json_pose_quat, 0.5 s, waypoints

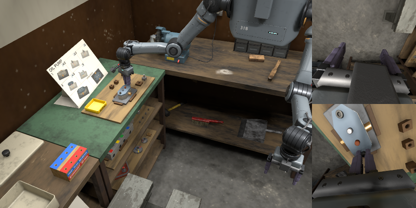R 264 -708 93, 0 0 -100, -17 -99 0, 12. L 579 276 162, 0 0 -100, 0 -100 0, 94. Base. Camera 1337 219 1044, -65 -43 -63, -52 85 -5
{"right": {"position": [0.264, -0.708, 0.093], "rotation": [0.002, 0.996, -0.086, 0.001], "gripper": 0.012}, "left": {"position": [0.579, 0.276, 0.162], "rotation": [0.000, 1.000, 0.000, 0.000], "gripper": 0.094}, "base": [0.000, 0.000, 0.000]}

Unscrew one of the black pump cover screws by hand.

{"right": {"position": [0.264, -0.707, 0.091], "gripper": 0.027}}
